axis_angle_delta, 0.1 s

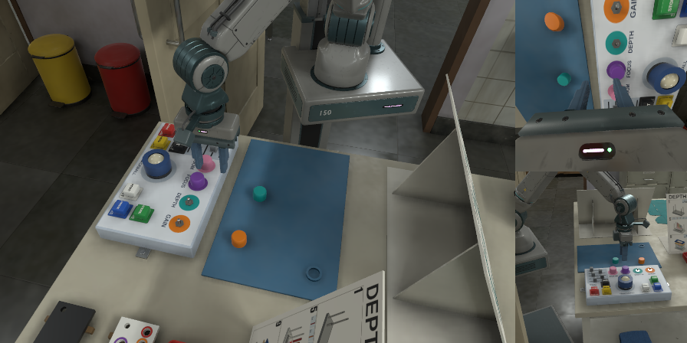R 421 -396 98, 0 0 -100, -38 -93 0, 41. Camera 959 -400 645, -67 12 -73, 17 99 1

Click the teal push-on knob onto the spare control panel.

position: 1.3 5.5 -1.2; rotation: 0.77 0.03 -0.64 0.7
